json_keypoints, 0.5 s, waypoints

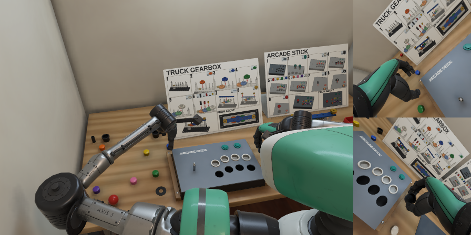R 520 -4 93, 1 0 -100, 88 47 1, 23, tips 15 28 124, 23 66 125, 6 66 125, -10 42 57, -22 41 52. L 498 329 121, 0 0 -100, -99 -12 0, 48, tips 15 -15 124, 24 -78 126, 6 -78 125, -9 -40 66, -21 -39 60. Base. Camera -183 212 789, 77 11 -63, 12 -99 -2
{"right": {"points": [519.0, -3.8, 213.4, 501.4, -14.3, 93.2, 538.9, 5.9, 93.5], "thumb": [15.0, 28.1, 123.8], "index": [23.5, 65.6, 125.2], "middle": [6.4, 65.6, 124.7], "ring": [-9.7, 41.5, 57.1], "little": [-21.5, 40.8, 51.9]}, "left": {"points": [497.8, 329.4, 240.8, 464.1, 325.6, 120.8, 531.3, 333.3, 120.7], "thumb": [14.9, -15.3, 124.2], "index": [23.9, -78.1, 125.5], "middle": [6.3, -77.7, 125.3], "ring": [-9.4, -40.1, 65.6], "little": [-20.9, -39.1, 59.5]}, "base": [0.0, 0.0, 0.000]}

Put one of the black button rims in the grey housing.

{"right": {"points": [458.7, 36.6, 208.2, 448.5, 27.7, 88.2, 470.6, 44.6, 88.3], "thumb": [16.0, 39.1, 121.1], "index": [22.6, 60.2, 123.9], "middle": [6.3, 60.3, 122.9], "ring": [-9.8, 41.7, 56.7], "little": [-21.2, 40.8, 51.9]}, "left": {"points": [497.9, 329.0, 239.6, 464.2, 325.3, 119.6, 531.1, 333.1, 119.5], "thumb": [15.0, -15.3, 123.9], "index": [23.8, -78.4, 125.5], "middle": [6.4, -78.3, 125.3], "ring": [-9.4, -40.2, 65.7], "little": [-20.6, -39.1, 59.5]}}
